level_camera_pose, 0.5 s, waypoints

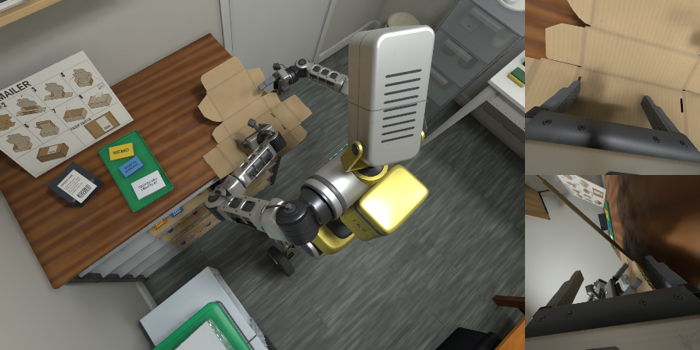R 45 978 716, -81 15 -57, 9 99 12, 110. L -3 1040 567, -44 72 54, 77 0 63, 109. Base. Camera 1921, 4 94 35, 100 -5 0
R511745429419515443509599512110 L499760392456572554577500563109 B500500500

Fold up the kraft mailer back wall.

R518740420419514442488591539110 L499763391455573551577502564110
